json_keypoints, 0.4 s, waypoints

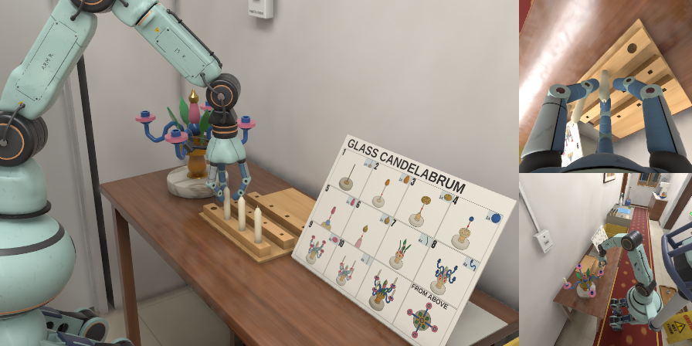R 324 -303 98, 0 0 -100, 100 6 0, 25, tips 0 -19 147, 18 11 146, -18 10 146. Base. Camera -507 -1267 669, 65 66 -38, 71 -70 -1
{"arm": {"points": [324.7, -302.4, 217.6, 301.9, -303.8, 97.6, 346.5, -301.3, 97.5], "thumb": [0.0, -19.4, 146.6], "index": [18.3, 10.7, 146.3], "middle": [-17.7, 10.1, 146.5]}, "base": [0.0, 0.0, 0.000]}

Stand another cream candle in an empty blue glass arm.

{"arm": {"points": [324.6, -302.3, 212.8, 308.4, -303.6, 92.8, 340.4, -301.8, 92.7], "thumb": [0.0, -11.8, 146.7], "index": [12.6, 7.7, 146.3], "middle": [-11.8, 6.7, 146.5]}, "base": [0.2, 0.0, 0.000]}
